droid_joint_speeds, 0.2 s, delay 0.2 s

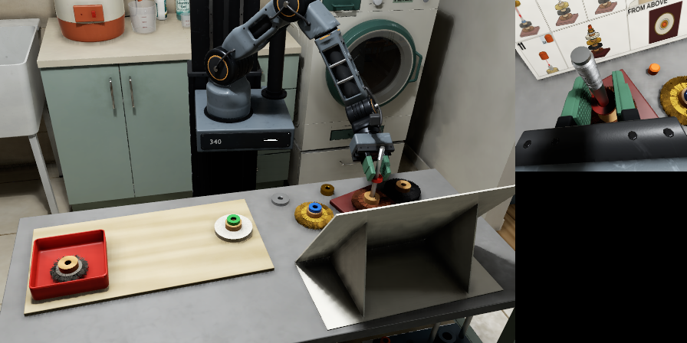R joints -49 37 107 -110 46 -38, 522 336 125, 91 1 -42, 2 -100 1, 29. Torso joints 524. Camera 1489 -114 814, -82 12 -57, 12 99 4

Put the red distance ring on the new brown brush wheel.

[0.00, 0.13, -0.02, -0.08, 0.04, 0.13, 1.00, 0.000]
